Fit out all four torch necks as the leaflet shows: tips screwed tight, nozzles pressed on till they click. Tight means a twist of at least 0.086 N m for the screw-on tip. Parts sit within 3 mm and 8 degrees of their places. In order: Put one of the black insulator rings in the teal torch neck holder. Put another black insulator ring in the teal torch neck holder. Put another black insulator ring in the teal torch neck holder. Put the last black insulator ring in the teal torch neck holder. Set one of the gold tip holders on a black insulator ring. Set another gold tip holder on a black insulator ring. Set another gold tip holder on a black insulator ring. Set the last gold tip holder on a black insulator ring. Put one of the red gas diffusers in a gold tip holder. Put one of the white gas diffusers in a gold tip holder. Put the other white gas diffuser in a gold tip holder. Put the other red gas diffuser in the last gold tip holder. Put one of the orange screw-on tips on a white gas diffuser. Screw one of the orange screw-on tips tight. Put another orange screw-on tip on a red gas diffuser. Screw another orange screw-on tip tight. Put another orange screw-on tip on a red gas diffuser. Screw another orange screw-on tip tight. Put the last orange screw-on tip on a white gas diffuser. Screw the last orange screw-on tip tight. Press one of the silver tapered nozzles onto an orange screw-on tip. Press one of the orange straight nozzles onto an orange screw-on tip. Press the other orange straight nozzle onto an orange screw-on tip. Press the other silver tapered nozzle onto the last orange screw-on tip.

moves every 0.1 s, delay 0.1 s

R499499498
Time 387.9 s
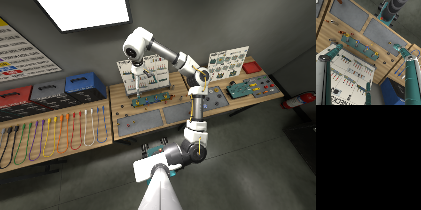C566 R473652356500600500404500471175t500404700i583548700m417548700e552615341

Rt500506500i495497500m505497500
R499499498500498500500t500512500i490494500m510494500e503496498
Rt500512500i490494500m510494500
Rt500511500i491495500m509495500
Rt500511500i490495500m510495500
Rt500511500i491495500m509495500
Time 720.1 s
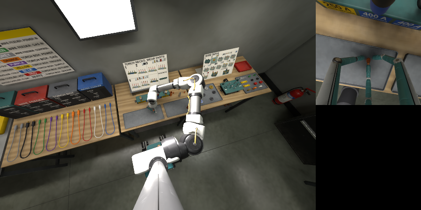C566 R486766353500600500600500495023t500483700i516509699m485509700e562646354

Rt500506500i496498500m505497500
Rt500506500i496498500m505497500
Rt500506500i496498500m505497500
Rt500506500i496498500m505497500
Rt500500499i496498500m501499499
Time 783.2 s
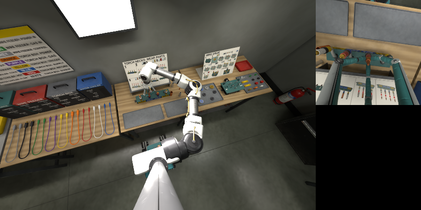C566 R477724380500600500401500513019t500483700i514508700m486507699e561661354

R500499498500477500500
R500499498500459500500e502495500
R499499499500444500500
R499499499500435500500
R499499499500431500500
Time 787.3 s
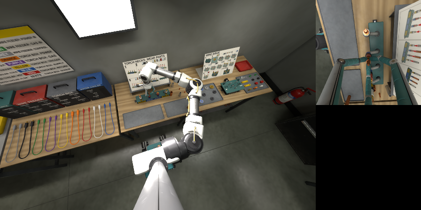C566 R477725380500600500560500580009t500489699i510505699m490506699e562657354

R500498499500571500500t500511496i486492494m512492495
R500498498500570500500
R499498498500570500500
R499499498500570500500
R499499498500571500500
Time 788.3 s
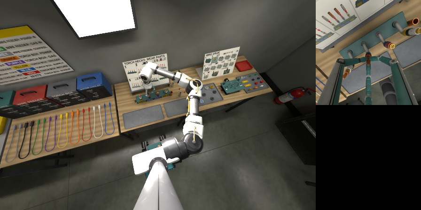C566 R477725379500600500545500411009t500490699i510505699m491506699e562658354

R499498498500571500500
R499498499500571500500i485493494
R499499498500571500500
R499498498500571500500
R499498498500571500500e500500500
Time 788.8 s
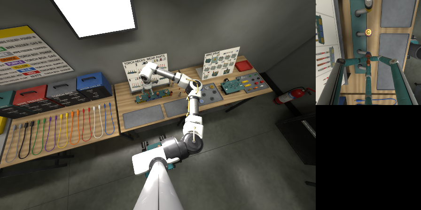C566 R477725379500600500447500415009t500490699i509505699m490506699e562660353

R499499499500570500500
R499499499500569500500
R499499499500564500500
R499498499500555500500t500508498i489495496m509494496
R499498499500538500500t500503499i496498499m503498499
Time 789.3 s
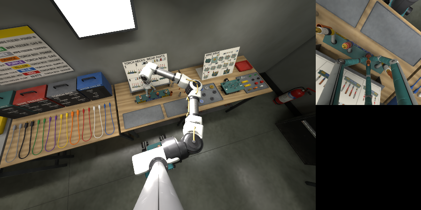C566 R477725380500600500400500495009t500489699i510505699m490506699e561660354

R499498499500521500500t500499500i501500500m499500500
R499499499500509500500i501501500m499501500
Rt500499500i501501500m498501500
Rt500498500i501502500m498501500
Rt500497500i502502500m497501500
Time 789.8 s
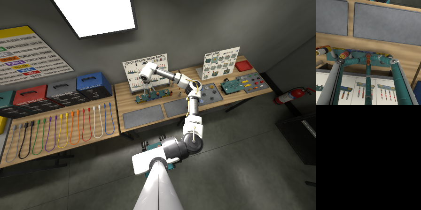C566 R477725380500600500401500514014t500487700i512506700m488507699e561661354

Rm498501500
Ri502501500
R500499498500492500500t500499500
R500499498500477500500
R500499498500459500500m499501500
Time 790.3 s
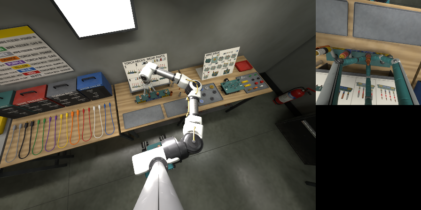C566 R477725380500600500400500509020t500484700i514508700m486508699e562661354

R499498499500445500500i500501500
R499498499500437500500
R499499499500433500500
R499499498501431500500
R499499498501431500500
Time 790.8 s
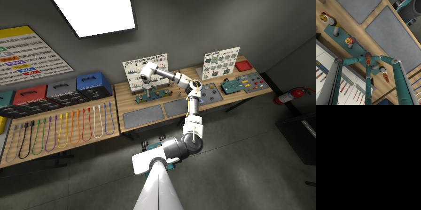C566 R477725380500600499425499434021t500483700i514509700m485509699e562660354

R499498499501431500500
R499498499500431500500
R500499499500431500500
R500499499500431500500
R500499499501431500500e502495500
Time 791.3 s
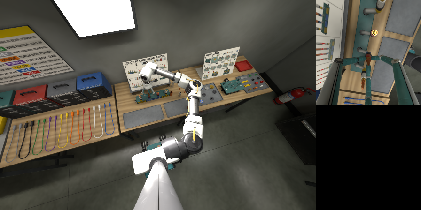C566 R477725380500600500515500401021t500483700i514509700m485509699e562659354

R499498498501431500500
R499499498501431500500
R499499498500431500500
R500499499500431500500
R499499499500431500500
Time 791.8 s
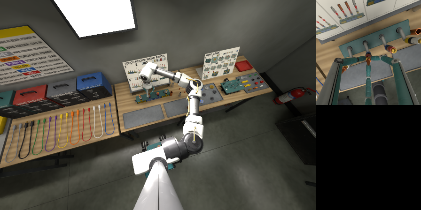C566 R477725380500600500595500469021t500483700i514509700m485509699e562657354

R499499499500431500500
R499499499500431500500
R499498499500431500500
R499498498500431500500
R499498498500431500500
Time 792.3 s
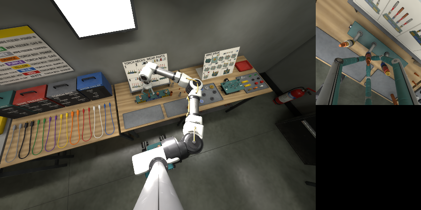C566 R477725380500600500583500555021t500483700i514509700m485509699e562657354

R499499498500431500500
R500499499500431500500
R500499499500431500500
R500499499500435500500
R499499499500441500500
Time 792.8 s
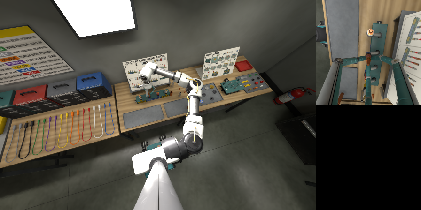C566 R477725380500600500490500599021t500483700i514509700m485509699e562657354

R499499499500454500500t500505500i495497500m504498500
R499499499500471500500
R499499498500486500500t500505500i495497500m504497500
Rt500501500i495497500m504497500
Ri499499499m504497500
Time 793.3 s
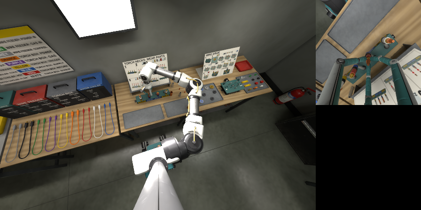C566 R477725380500600500450500586012t500488700i510506700m489506700e562657354

Rt500504499i495497498m504498499
Rt500509497i490494495m508495496
Rt500510496i489493495m509495495
R500499499500502500500t500509497e501496500
R500498499500515500500t500508497i490493496e501496500
R500498499500532500500m510494497
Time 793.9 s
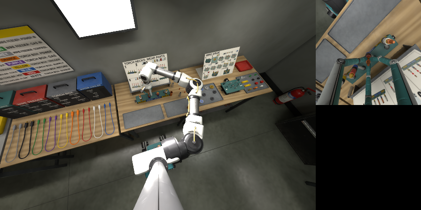C566 R477725380500600500457501590009t500489699i509506700m490506699e562656354

R499498499500549500500i489493496
R499498499501560500500
R499498499501566500500t500509497i488493495m509493496
R499499498500568500500t500510497i487493495m511493495
R500499498500569500500t500511496i485492494m512492494
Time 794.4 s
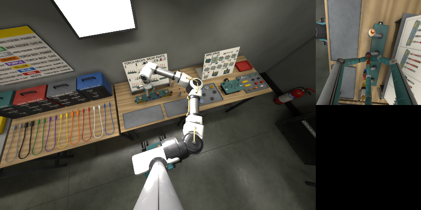C566 R477725380500600500533500595009t500489699i509505700m490506699e562656354

R500499498500569500500m513492494
R499498498500569500500
R499498498500569500500
R499498499500569500500
R499498499500569500500
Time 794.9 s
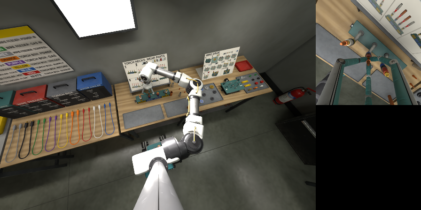C566 R477725379500600500597500524009t500489699i509506700m491506699e562657354

R499498498500569500500
R499498498500569500500
R499498498500569500500
R499498498500569500500
R499498498500569500500e500500500
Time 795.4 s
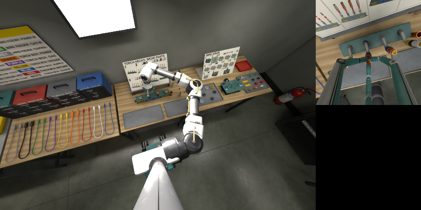C566 R477725379500600500573500431009t500490699i509506700m491506699e562659353

R499498498500569500500
R499498499500569500500m512491495
R499499499500569500500
R499498499500569500500
R499498499500569500500
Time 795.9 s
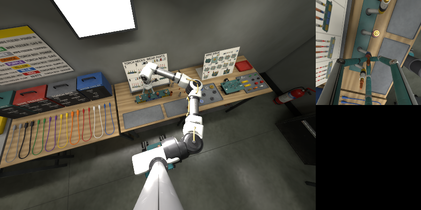C566 R477725380500600500472500404009t500490699i509506700m491506699e562659354

R499498499500569500500
R499498499500569500500
R499498499500569500500
R499499499500568500500
R499499499500562500500e500500500
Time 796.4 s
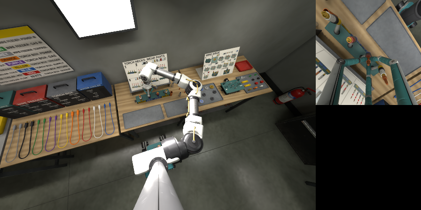C566 R477725380500600500404500471009t500489699i509505700m491506699e561661354

R499498499500554500500t500508498i488494496m509493496
R499498499500537500500t500503499i496498499m503498499
R499499499500521500500t500499500i501500500m499500500
R499499499500509500500i501501500m499501500
Rt500499500i501501500m498501500
